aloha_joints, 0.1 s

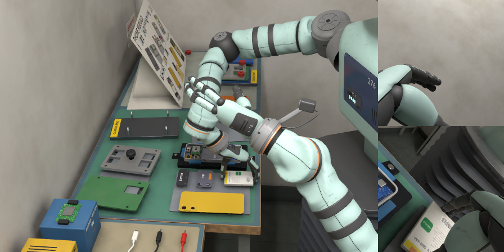R joints 70 50 -81 100 140 -95 -76, 351 -139 22, 0 0 -100, -95 32 0, 74, tips 13 -1 105, 18 85 105, 4 86 105. L joints 36 43 -4 126 59 -28 97, 483 128 452, 16 -97 17, -89 -22 -39, 81, tips 13 10 103, 18 -89 104, 3 -89 105. Torso joints 255. Base. Camera 684 901 872, -16 -83 -53, -98 22 -4
[0.630, 0.747, -0.061, 2.204, 1.028, -0.494, 1.695, 1.00, 0.013, 0.010, 0.103, 0.018, -0.089, 0.104, 0.003, -0.089, 0.105, 1.222, 0.878, -1.407, 1.754, 2.448, -1.652, -1.321, 0.91, 0.013, -0.001, 0.105, 0.018, 0.085, 0.105, 0.004, 0.086, 0.105, 0.255, 0.000, 0.000, 0.000]

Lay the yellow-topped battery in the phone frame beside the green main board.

[0.629, 0.747, -0.061, 2.205, 1.028, -0.494, 1.695, 1.00, 0.013, 0.010, 0.103, 0.018, -0.089, 0.104, 0.003, -0.089, 0.105, 1.238, 0.888, -1.403, 1.771, 2.464, -1.658, -1.307, 0.73, 0.013, 0.012, 0.106, 0.018, 0.074, 0.107, 0.004, 0.081, 0.105, 0.255, 0.000, 0.000, 0.000]
